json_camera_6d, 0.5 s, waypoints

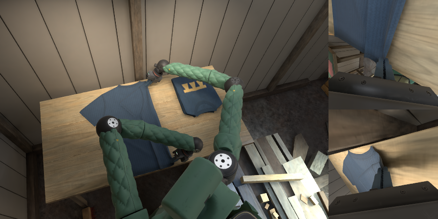R -128 -182 1755, -59 56 58, 75 12 65, 4. L 52 315 1459, -59 56 58, 75 11 65, 3. Base. Camera 1430, 5 -52 -85
{"right": {"position": [-0.128, -0.182, 1.755], "rotation": [-0.295, -0.819, 0.492, 0.751, 0.119, 0.649], "gripper": 0.004}, "left": {"position": [0.052, 0.315, 1.459], "rotation": [-0.298, -0.821, 0.487, 0.751, 0.113, 0.651], "gripper": 0.003}, "base": [0.000, 0.000, 0.000]}

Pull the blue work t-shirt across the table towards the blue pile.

{"right": {"position": [-0.128, -0.182, 1.753], "rotation": [-0.294, -0.819, 0.492, 0.753, 0.118, 0.648], "gripper": 0.000}, "left": {"position": [0.050, 0.316, 1.459], "rotation": [-0.299, -0.821, 0.487, 0.752, 0.112, 0.650], "gripper": 0.000}, "base": [0.000, 0.000, 0.000]}
